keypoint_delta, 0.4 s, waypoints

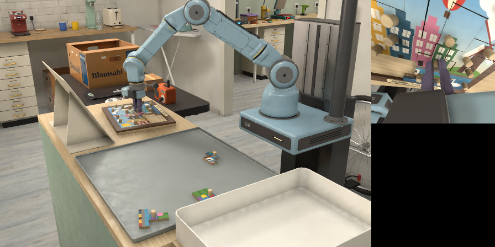R -211 523 1548, 0 100 0, -79 0 61, 11. Base. Camera 1417, -1 36 93, 100 2 0

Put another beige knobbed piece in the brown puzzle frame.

R500499500509499493491499507 B500500500
